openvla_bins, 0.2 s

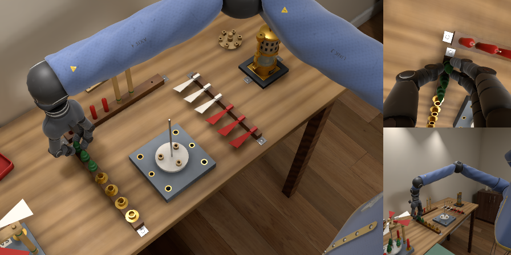R -314 48 1248, 2 52 86, 63 -67 39, 10, tips 0 -17 176, 15 15 178, -15 15 178. Base. Camera 1972, 0 -55 -84

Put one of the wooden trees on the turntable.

128 128 128 128 128 128 5 128 129 128 128 128 128 128 127 128 128 128 128
